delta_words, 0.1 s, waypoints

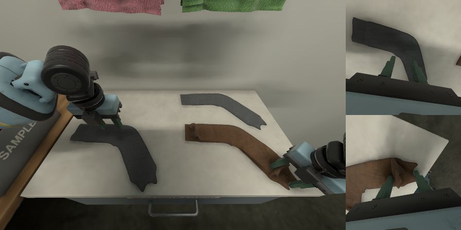R 345 424 133, -9 99 12, 55 15 -82, 55. L -200 336 258, 0 99 13, 100 0 1, 42. Base. Head 0 48. Camera 1221, 0 74 67, 100 0 0

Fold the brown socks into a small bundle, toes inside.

R left 2 down 2 away 4 tipaway 0 close 4 L right 0 tipaway 0 B500500500 E497499
